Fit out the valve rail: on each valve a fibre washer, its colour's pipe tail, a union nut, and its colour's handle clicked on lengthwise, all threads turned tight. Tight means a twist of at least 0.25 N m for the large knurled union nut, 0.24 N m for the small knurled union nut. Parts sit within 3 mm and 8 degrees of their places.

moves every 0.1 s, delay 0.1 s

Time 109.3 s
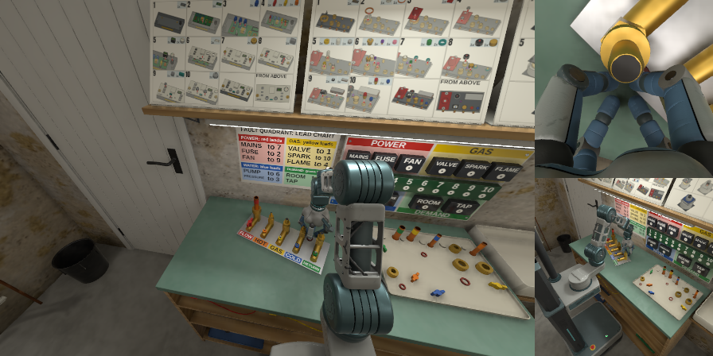C537 R551677385500600500409500542023t500479657i521500658m500521658r480500658e551563331

R504500507
R502500505
R501500502
hold
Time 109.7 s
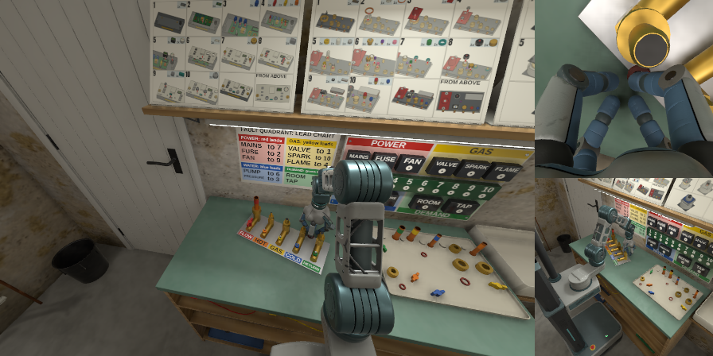C537 R552677387500600499409500542023t500479657i520500658m500521658r480500658e551564333

hold
hold
R499493499
R498486497t500501500i499500500m500499500r501500500
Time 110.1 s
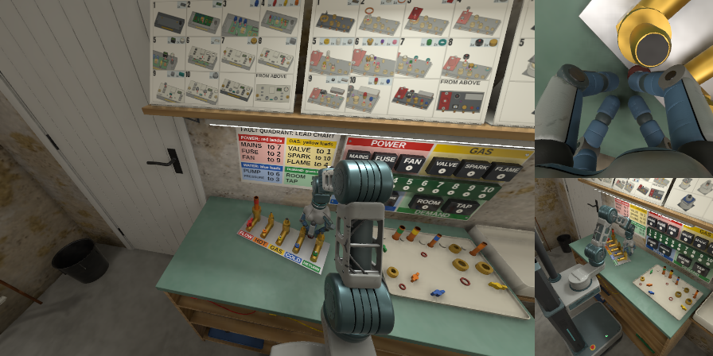C537 R552677387500600500409500542023t500479657i520500658m500521658r480500658e551564333

R497481493t500504498i493500497m500493497r507500497
R495480490500499500500t500503500i497500500m500497500r503500500
R494483489t500505498i492500497m500492496r508500496
R495487489500499500500t500509496i487500493m500486493r514500493
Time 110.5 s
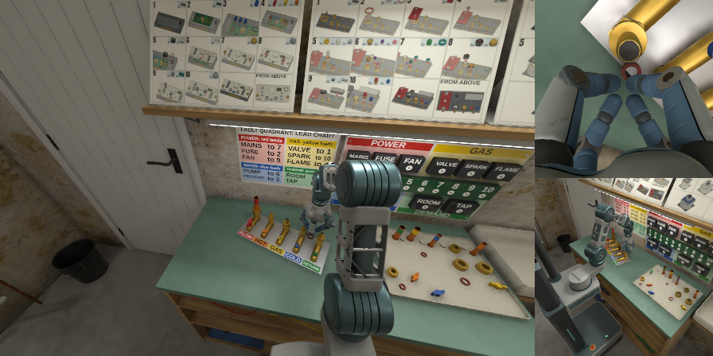C537 R551670384500600500409500541016t500482656i517500656m500517656r484500656e551561327

R497493493t500501500i498500499m500497499r503500499
Rt500503499i494500498m500494498r506500498
Rt500496502i504500502m500504502r496500502
Rt500497502i506500503m500505503r494500503
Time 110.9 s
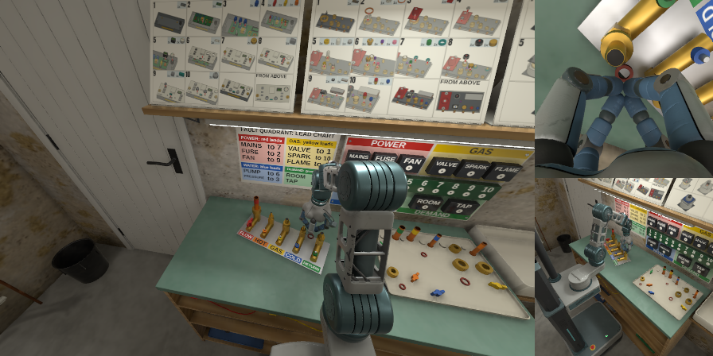C537 R549666382500600500409500540007t500486655i511500654m500512655r489500655e550558323

hold
Ri504500502
hold
Rm500501500
R501501500
R500506499
